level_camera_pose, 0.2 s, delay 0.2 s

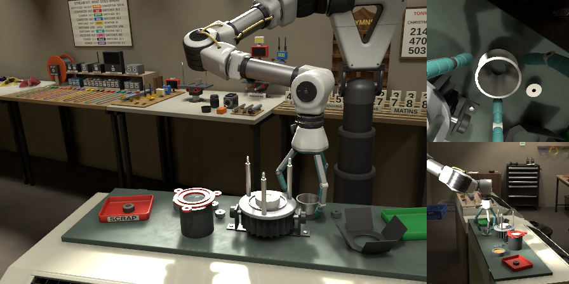R 213 475 898, 0 100 0, 97 0 -25, 78, tips 0 -45 200, 39 23 199, -39 23 200. Base. Camera 1364, -2 32 95, 100 5 0
R553619475500600500597500475078t500500500i500500500m500500500 B500500500

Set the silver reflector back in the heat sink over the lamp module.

R553622475500600500597500475078
